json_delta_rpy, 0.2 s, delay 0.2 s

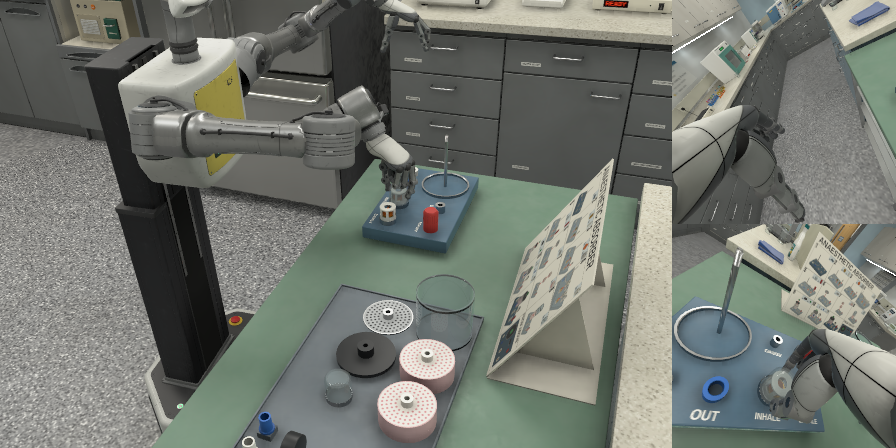R 539 73 83, -1 2 -100, 91 -42 -1, 27, tips 14 21 134, 16 80 136, 7 49 67, -11 47 60. L 444 540 274, -1 0 -100, -93 -36 1, 104, tips 9 10 133, 25 -112 135, 7 -113 135, -11 -113 131. Base. Camera 888 -1303 954, -29 77 -56, 95 31 -7

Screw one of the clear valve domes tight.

{"right": {"position": {"x": 0.3, "y": -0.7, "z": 0.0}, "grip": 0.12, "thumb": {"thumb_x": 0.0, "thumb_y": -0.9, "thumb_z": 0.4}}, "left": {"position": {"x": 0.0, "y": -0.7, "z": 0.3}}}
